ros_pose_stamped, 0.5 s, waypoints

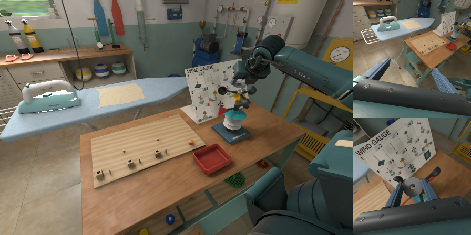R 447 -613 280, 54 -41 -73, -61 -80 0, 49. L 370 389 391, 57 -62 -53, -77 -63 -9, 110. Base. Head -35 36. Camera 101 -50 533, 67 -46 -58, -57 -82 0
right_pose: {position: {x: 0.4470, y: -0.6129, z: 0.2795}, orientation: {x: 0.882, y: -0.298, z: 0.346, w: 0.116}}
right_gripper: {position: 0.0488}
left_pose: {position: {x: 0.3700, y: 0.3890, z: 0.3907}, orientation: {x: 0.782, y: -0.394, z: 0.452, w: 0.171}}
left_gripper: {position: 0.1100}
base: {forward: 0.0000, left: 0.0000, turn_left: 0.000}
head: {pan: -0.609, tilt: 0.623}

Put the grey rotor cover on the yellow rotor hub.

right_pose: {position: {x: 0.4427, y: -0.6291, z: 0.2522}, orientation: {x: 0.881, y: -0.297, z: 0.349, w: 0.116}}
right_gripper: {position: 0.0388}
left_pose: {position: {x: 0.3701, y: 0.3891, z: 0.3906}, orientation: {x: 0.782, y: -0.394, z: 0.452, w: 0.171}}
base: {forward: 0.0000, left: -0.0001, turn_left: 0.000}
